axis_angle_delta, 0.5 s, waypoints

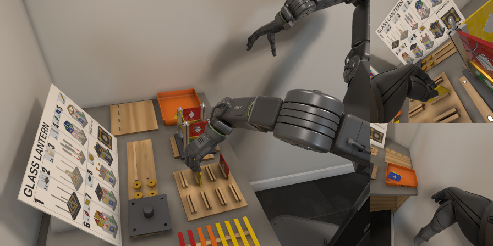R 400 -308 251, 0 0 -100, 95 -32 0, 81, tips 13 -10 103, 18 89 104, 3 90 105, -11 90 102, -24 88 86. L 556 131 63, 0 0 -100, -81 -59 0, 0, tips 13 -33 105, 17 -44 105, 3 -46 105, -11 -47 103, -24 -42 92. Base. Camera 450 692 695, 19 -75 -64, -97 -23 -1

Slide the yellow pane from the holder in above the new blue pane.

right position: 0.0 0.0 0.0
left position: 0.0 0.1 3.8; rotation: 0.01 0.02 -1.00 9.0; thumb: 0.2 -1.3 -0.5; index: 0.0 0.7 -0.3; middle: 0.0 0.4 -0.2; ring: 0.1 0.2 -0.1; little: 0.0 0.0 0.0
base: 0.0 0.0 0.0
